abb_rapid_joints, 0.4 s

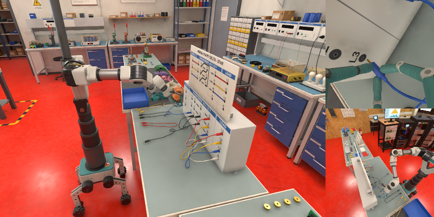R joints 96 24 -126 96 44 -54 -78, 755 -72 908, 62 -4 -78, -78 5 -62, 14, tips 0 -20 200, 10 1 197, -10 1 196. Torso joints 393. Base. Camera 252 -1352 1619, 24 85 -48, 96 -27 -1
MoveAbsJ [96.4,23.8,-126.2,95.8,44.2,-54.2,-78.1], vmax, fine, tool0;
g_MoveTo 14.4;
Set_thumb [0.0,-20.1,200.0];
Set_index [10.3,1.1,196.5];
Set_middle [-10.3,1.1,196.5];
Set_torso [392.9];
Set_base [0.0,0.0,0.0];

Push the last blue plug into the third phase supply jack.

MoveAbsJ [95.2,26.4,-125.2,96.1,41.0,-50.5,-82.8], vmax, fine, tool0;
g_MoveTo 12.8;
Set_thumb [0.0,-18.4,199.7];
Set_index [-10.4,-3.0,188.4];
Set_middle [9.0,-0.7,189.2];
Set_base [0.0,0.1,0.0];
